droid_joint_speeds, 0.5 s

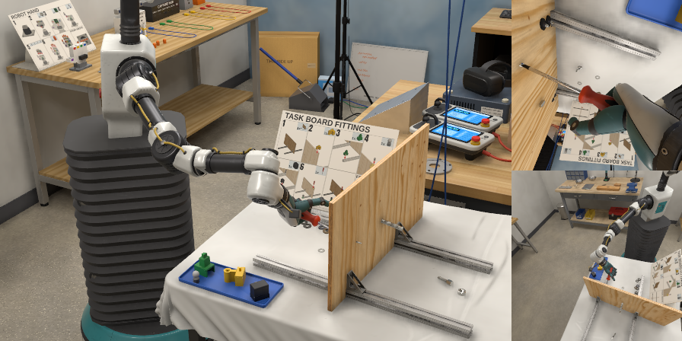R joints 37 65 50 100 -87 123, 498 -616 924, 85 52 -8, -19 15 -97, 0, tips 53 16 119, 18 28 73, 5 34 69, -10 35 62, -24 37 52. Torso joints 275. Base. Camera 148 -2269 1853, 10 89 -44, 99 -13 -3

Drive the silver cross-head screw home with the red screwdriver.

[-0.16, 0.07, 0.08, 0.24, 0.16, -0.07, 0.99, 0.000, 0.000, 0.000, 0.000, 0.000, 0.000, 0.000, 0.000, 0.000, -0.002, 0.001, 0.005, 0.000, 0.000, 0.000, 0.000, 0.000, 0.000, 0.000]
